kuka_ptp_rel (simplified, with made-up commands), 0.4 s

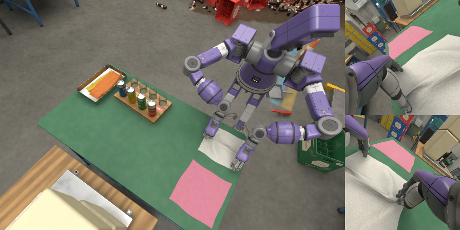R joints 105 36 -103 112 -144 73 -89, 509 -72 32, 0 0 -100, 100 -1 0, 0, tips 13 34 124, 25 45 124, 3 49 126, -12 47 121. L joints 107 41 -110 107 35 -60 88, 541 120 13, 3 0 -100, -100 1 -3, 96, tips 7 12 122, 21 -94 125, 4 -106 124, -12 -108 121. Torso joints 444. Base. Camera 1068 -64 1035, -48 -24 -85, -53 84 6

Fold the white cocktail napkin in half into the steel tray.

L: PTP_REL {A1 1.53, A2 0.59, A3 0.84, A4 1.26, A5 2.20, A6 -1.17, A7 -1.30}
L: SET_middle({middle_x 0.0, middle_y -2.5, middle_z 1.0})
